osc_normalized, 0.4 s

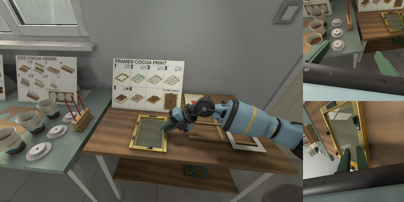R 557 -218 40, 31 64 -70, -32 -63 -71, 15. L 473 328 238, 67 -48 -56, -67 -72 -18, 110. Base. Camera 224 -30 473, 76 -28 -58, -35 -94 0

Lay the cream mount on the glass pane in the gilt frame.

[-0.027, -0.058, 0.058, 0.000, 0.000, 0.000, 0.72, 0.000, 0.000, 0.000, 0.000, 0.000, 0.000, -1.00, 0.000, 0.000, 0.000]
